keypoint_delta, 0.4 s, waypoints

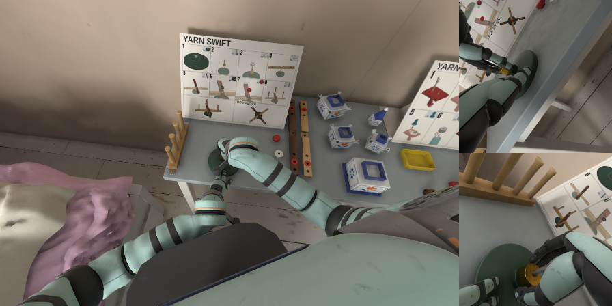R 4 628 343, 0 100 0, -39 0 92, 37, tips 12 14 104, 17 64 105, 3 64 105. L -21 671 219, -13 99 5, -19 3 -98, 25, tips 46 -87 63, 22 -121 81, 4 -129 86. Base. Camera 672, 3 87 50, 100 -4 0

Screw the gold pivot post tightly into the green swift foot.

R500501500527499521475500478t501500500i500500500m500499500 L500504503499499498498501489i500501500m503506506 B500500500
